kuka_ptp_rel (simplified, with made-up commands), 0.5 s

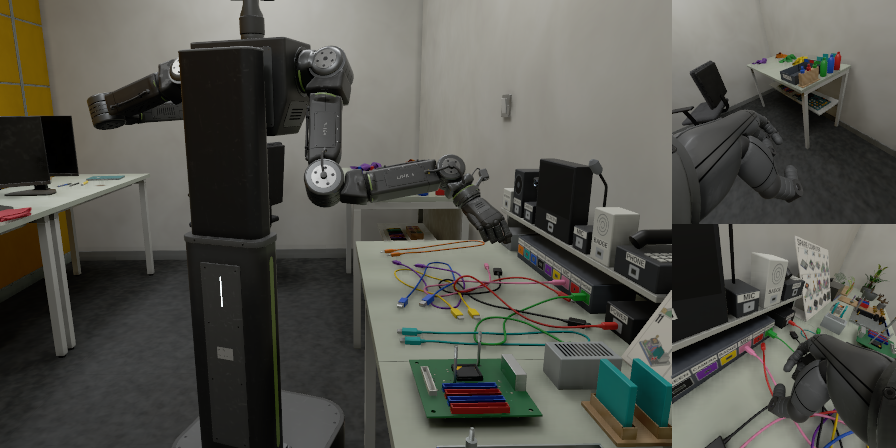R joints -32 1 75 109 -2 -70 91, -8 -647 105, 25 -36 -90, -82 -57 0, 10, tips 14 23 90, 14 56 91, 5 36 62, -8 34 56, -18 33 50. L joints -29 70 21 127 71 -47 43, 423 300 262, 4 -50 -87, -100 -9 0, 20, tips 14 -17 91, 14 -62 91, 5 -36 62, -8 -34 55, -18 -33 50. Torso joints 821. Base. Camera -1170 -661 404, 92 33 -22, 33 -94 -1

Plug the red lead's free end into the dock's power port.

R: PTP_REL {A1 9.09, A2 6.70, A3 0.46, A4 -12.26, A5 -12.55, A6 -6.88, A7 12.10}
R: GRIP(1.6)
R: SET_thumb({thumb_x 0.5, thumb_y 7.3, thumb_z -2.5})
R: SET_index({index_x 1.0, index_y -7.8, index_z -2.7})
R: SET_middle({middle_x 0.0, middle_y -0.8, middle_z -1.1})
R: SET_ring({ring_x 0.1, ring_y -0.8, ring_z -1.1})
R: SET_little({little_x -0.1, little_y 0.0, little_z -1.0})
L: PTP_REL {A1 0.07, A2 0.07, A3 -0.07, A4 0.00, A5 -0.01, A6 0.01, A7 0.07}
